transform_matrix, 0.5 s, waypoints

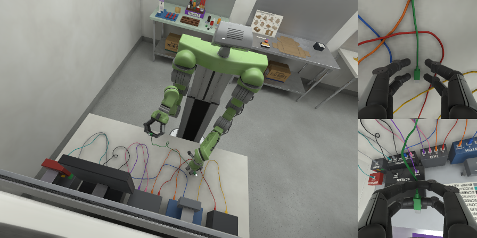R 478 -261 330, 76 -18 -62, 24 97 1, 0, tips 18 -6 129, 18 4 131, -18 11 128, -18 -13 129. L 478 40 28, 0 1 -100, -75 66 0, 28, tips 19 22 146, 18 -22 146, -18 -22 146, -18 22 146. Base. Camera 893 -119 1124, -59 -2 -81, -23 96 14
right matrix: -0.598 0.240 0.764 0.478 0.153 0.971 -0.185 -0.261 -0.786 0.007 -0.618 0.330; gripper: 0.000; thumb: 0.018 -0.006 0.129; index: 0.018 0.004 0.131; middle: -0.018 0.011 0.128; ring: -0.018 -0.013 0.129
left matrix: -0.662 -0.750 0.004 0.478 -0.750 0.662 0.009 0.040 -0.010 0.003 -1.000 0.028; gripper: 0.028; thumb: 0.019 0.022 0.146; index: 0.018 -0.022 0.146; middle: -0.018 -0.022 0.146; ring: -0.018 0.022 0.146
base: 0.000 0.000 0.000

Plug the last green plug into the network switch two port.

right matrix: -0.598 0.240 0.764 0.478 0.153 0.971 -0.184 -0.261 -0.786 0.007 -0.618 0.330; thumb: 0.018 0.015 0.111; index: 0.018 -0.028 0.098; middle: -0.018 -0.020 0.102; ring: -0.018 0.020 0.102
left matrix: -0.662 -0.749 0.005 0.479 -0.749 0.662 0.006 0.040 -0.008 0.000 -1.000 0.016; thumb: 0.019 0.021 0.146; index: 0.018 -0.021 0.146; middle: -0.018 -0.021 0.146; ring: -0.018 0.021 0.146
